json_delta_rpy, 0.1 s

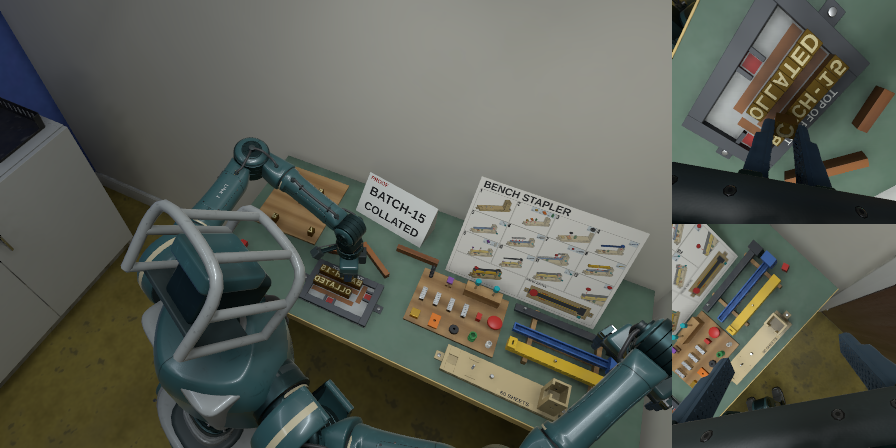R 531 -517 384, 29 -5 -96, -20 -98 0, 110. L 415 77 73, 0 0 -100, 66 75 1, 21. Base. Camera -37 -395 1203, 38 45 -81, 76 -65 1

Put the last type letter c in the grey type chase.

{"left": {"position": {"x": -2.3, "y": -10.8, "z": -3.4}, "rotation": {"roll": 0.1, "pitch": 0.0, "yaw": -5.3}, "grip": 0.00}}
